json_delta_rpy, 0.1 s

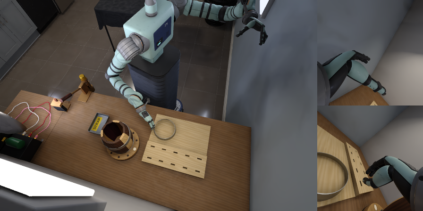R 280 -453 124, 38 -23 -90, 83 -33 44, 12, tips 13 28 103, 18 52 104, 4 55 105. L 540 -20 603, -4 -98 -22, -99 7 -15, 81, tips 13 10 103, 18 -89 104, 3 -89 105. Base. Camera 581 -717 1115, -31 37 -88, 82 57 -5

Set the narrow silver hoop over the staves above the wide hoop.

{"right": {"position": {"x": -4.5, "y": 20.8, "z": -12.1}, "rotation": {"roll": 0.3, "pitch": -1.5, "yaw": 0.4}, "grip": 0.23, "thumb": {"thumb_x": -0.6, "thumb_y": -4.8, "thumb_z": 0.5}, "index": {"index_x": 0.0, "index_y": 3.7, "index_z": 0.3}, "middle": {"middle_x": 0.0, "middle_y": 0.8, "middle_z": 0.9}}, "left": {"position": {"x": -0.2, "y": 0.4, "z": 0.1}}}
